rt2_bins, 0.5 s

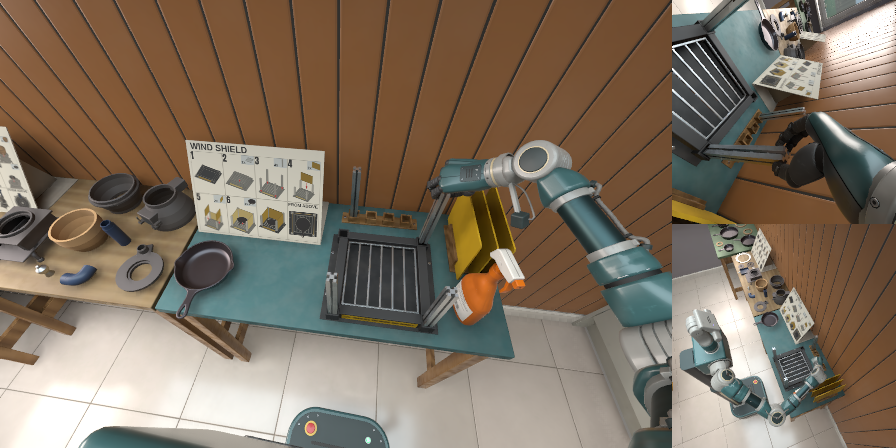R 641 -179 1061, 49 3 -87, -3 100 1, 18, tips 15 29 124, 24 62 125, 6 62 126, -10 43 56, -22 41 51. Base. Camera 128 8 1559, 60 10 -79, 17 -99 0

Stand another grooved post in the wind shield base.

0 128 128 121 128 128 128 248 128 128 128 128 128 128 128 128 128 128 128 128 128 128 128 128 128 128
